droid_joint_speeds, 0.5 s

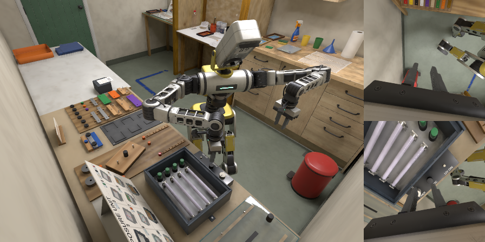R joints 96 42 -90 106 -85 93 160, 427 -158 149, 0 0 -100, -100 10 0, 34. L joints 121 64 -104 129 -70 93 -5, 323 231 203, 0 -1 -100, -93 -37 0, 32. Torso joints 384. Base. Camera 1036 -410 888, -76 14 -64, 17 99 1

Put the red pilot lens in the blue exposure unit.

[0.19, 0.20, 0.16, 0.00, 0.20, 0.26, -0.36, 0.69, 0.00, 0.00, 0.00, 0.00, 0.00, 0.00, 0.00, 0.70, 0.000, 0.000, 0.000, 0.000]
